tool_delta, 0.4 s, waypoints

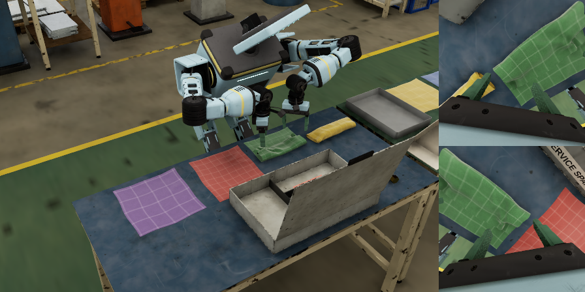R 183 1182 1606, 9 99 -8, -15 -7 -99, 87. L 331 1184 1696, 5 99 -11, -94 9 33, 86. Base. Camera 1272, -1 61 80, 100 1 0

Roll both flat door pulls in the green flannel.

R519505509505501469509 L521497508494501530509 B500500500
